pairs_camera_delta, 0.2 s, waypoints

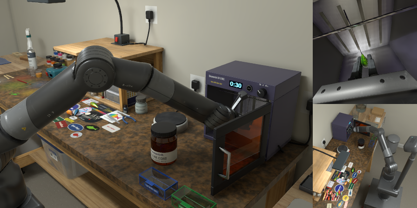R 335 61 1120, 66 10 74, 70 26 -66, 17. Camera 1462, -2 -92 -38

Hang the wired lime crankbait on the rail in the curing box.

position x=+0 y=+7 z=+2 rotation rx=-0.4 ry=-0.2 rz=+0.3 grip=-8
